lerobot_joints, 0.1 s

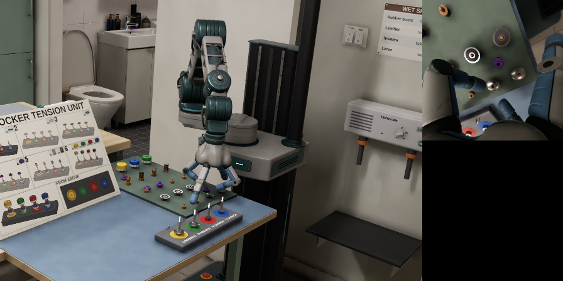R joints 72 -119 30 105 1 43 -58, 389 130 26, 4 1 -100, -23 97 0, 38, tips 0 -28 128, 124 0 138, 0 28 127, -124 0 138. Torso joints 586. Base. Camera 1753 1059 722, -78 -54 -31, -59 80 9
{"j1.pos": 71.9, "j2.pos": -118.8, "j3.pos": 30.5, "j4.pos": 104.9, "j5.pos": 1.5, "j6.pos": 42.7, "j7.pos": -57.6, "grip.pos": 24, "thumb_x.pos": 0.0, "thumb_y.pos": -28.4, "thumb_z.pos": 127.7, "index_x.pos": 123.8, "index_y.pos": 0.0, "index_z.pos": 138.2, "middle_x.pos": 0.0, "middle_y.pos": 28.5, "middle_z.pos": 127.3, "ring_x.pos": -123.8, "ring_y.pos": 0.0, "ring_z.pos": 138.3, "t1.pos": 586.2, "forward.pos": 0.0, "left.pos": 0.0, "turn_left.pos": 0.0}

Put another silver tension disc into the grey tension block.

{"j1.pos": 68.8, "j2.pos": -116.4, "j3.pos": 31.0, "j4.pos": 107.6, "j5.pos": 1.4, "j6.pos": 39.4, "j7.pos": -56.9, "grip.pos": 24, "thumb_x.pos": 0.0, "thumb_y.pos": -27.9, "thumb_z.pos": 127.7, "index_x.pos": 123.9, "index_y.pos": 0.0, "index_z.pos": 138.2, "middle_x.pos": 0.0, "middle_y.pos": 28.1, "middle_z.pos": 127.6, "ring_x.pos": -124.0, "ring_y.pos": 0.0, "ring_z.pos": 137.9, "t1.pos": 585.6, "forward.pos": 0.0, "left.pos": 0.0, "turn_left.pos": 0.0}
